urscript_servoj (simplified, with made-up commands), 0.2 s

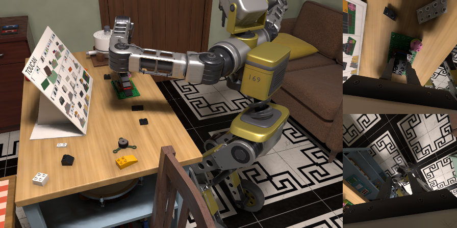R joints 122 77 -81 127 -58 116 -72, 270 -300 1026, 0 0 -100, -76 -65 0, 42. L joints 97 40 -91 89 -88 104 19, 478 231 896, -7 16 -98, -49 -86 -10, 31. Torso joints 297. Base. Camera -429 1032 1509, 51 -64 -57, -78 -63 2
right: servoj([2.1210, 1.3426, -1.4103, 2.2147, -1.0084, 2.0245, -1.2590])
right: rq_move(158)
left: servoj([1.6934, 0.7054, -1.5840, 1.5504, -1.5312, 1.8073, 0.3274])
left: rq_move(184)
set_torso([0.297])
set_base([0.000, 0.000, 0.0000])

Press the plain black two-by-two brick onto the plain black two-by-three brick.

right: servoj([2.1193, 1.3433, -1.4116, 2.2167, -1.0099, 2.0225, -1.2588])
left: servoj([1.7071, 0.7148, -1.6086, 1.5542, -1.5215, 1.7907, 0.3205])
left: rq_move(212)
set_base([0.000, 0.000, -0.0001])
